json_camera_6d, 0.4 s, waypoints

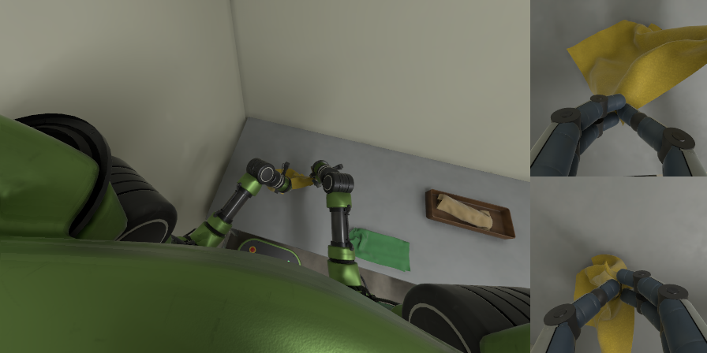R 226 6 867, 6 21 98, 35 91 -22, 0, tips 0 -7 146, 12 7 148, -12 8 147. L 68 41 851, 9 14 99, 90 41 -14, 0, tips 0 7 145, 12 -2 145, -12 -6 147. Base. Head 18 66. Camera 1764, 0 -41 -91
{"right": {"position": [0.226, 0.006, 0.867], "rotation": [0.934, -0.357, 0.018, 0.352, 0.910, -0.220], "gripper": 0.000, "thumb": [0.000, -0.007, 0.146], "index": [0.012, 0.007, 0.148], "middle": [-0.012, 0.008, 0.147]}, "left": {"position": [0.068, 0.041, 0.851], "rotation": [0.427, -0.900, 0.086, 0.900, 0.414, -0.135], "gripper": 0.000, "thumb": [0.000, 0.007, 0.145], "index": [0.012, -0.002, 0.145], "middle": [-0.012, -0.006, 0.147]}, "base": [0.000, 0.000, 0.000], "head": [0.310, 1.145]}

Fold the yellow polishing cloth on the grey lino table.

{"right": {"position": [0.237, 0.071, 0.892], "rotation": [0.940, -0.339, 0.037, 0.337, 0.908, -0.251], "gripper": 0.000, "thumb": [0.000, 0.003, 0.141], "index": [0.012, -0.004, 0.143], "middle": [-0.012, 0.001, 0.144]}, "left": {"position": [0.079, 0.104, 0.876], "rotation": [0.441, -0.892, 0.104, 0.894, 0.425, -0.142], "gripper": 0.000, "thumb": [0.000, -0.001, 0.141], "index": [0.012, 0.001, 0.144], "middle": [-0.012, 0.003, 0.143]}, "base": [0.000, 0.000, 0.000], "head": [0.310, 1.145]}
